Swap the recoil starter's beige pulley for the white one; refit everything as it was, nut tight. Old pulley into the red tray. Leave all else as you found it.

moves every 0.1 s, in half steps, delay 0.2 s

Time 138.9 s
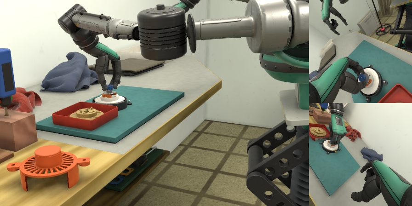C516 R511536563499600499400499509044t515506625i515587625m507543574r490540566l478539560e601507614 L465561512499600500430500429018t515470624i524438625m506437626r490457556l478458551e504516439

hold
Lt498490498i499504499m500507497
Lt499494499i500502500m500505498
L498500500498500502500t500499500i500501500m500501500
Lt501500500i500499500m500499500
Lt500501500i500499500m500499500
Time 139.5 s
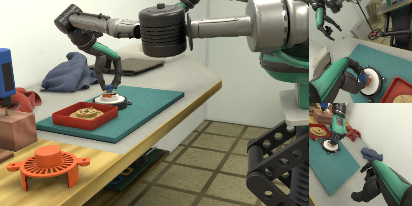C516 R511536563499600499400499509044t515506625i515587625m507543574r490540566l478539560e601507614 L465561512500600500426500433019t515470625i524437626m506436626r490457556l478458551e504516442

L500500500500486500500t500502500i500498500m500499500
L500500500500444500500t500503500i500498500m500498500e496502425
L500500498500404500500t500506499i500494499m500493499r500501502l500501501
L501498496500384500500t500505500i499494500m500495499r500503503l501503503
L502498498502384500500t500503500i499495500r500502506l500501504e515478395
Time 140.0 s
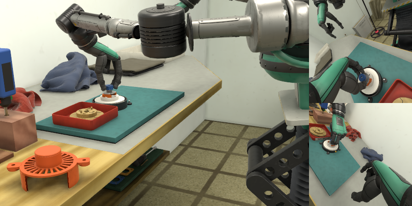C516 R511537564499600499400499509044t515506625i515587625m507543574r490540566l478539560e601507614 L464561512499600498445498417024t515473625i524434626m506433627r490457556l478458551e503516430

L503496503502392500500i500499500r500501504l500501503
L505498503502400500500r500500503l500499504
L503500503502404500500r500500502l501501504
L502500502502406500500r500500502l501501504
L500498502500404500500r500500502
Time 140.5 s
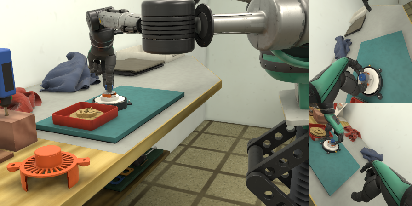C516 R511536563499600499400499509044t515506625i515587625m507543574r490540566l478539560e601507614 L465561512500600498535498406033t515477624i524430625m506429626r490459562l478460556e506509413

L500498502500396500500r500500502
L500498502500388500500r500500502
L500498502500384502500r500500502
L498500502498382502500e488490598
L500500502498380500500
